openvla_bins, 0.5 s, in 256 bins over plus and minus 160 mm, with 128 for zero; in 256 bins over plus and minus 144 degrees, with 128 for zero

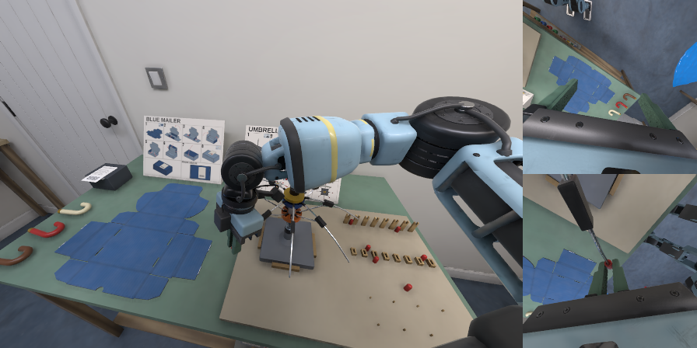R -63 164 403, -15 86 48, 58 47 -66, 11. L -513 7 102, 0 81 59, -98 13 -17, 110. Base. Head -12 36. Camera 1357, 0 -81 -59

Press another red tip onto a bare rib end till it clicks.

126 130 128 128 128 128 13 128 128 128 128 128 128 255 128 128 128 128 128
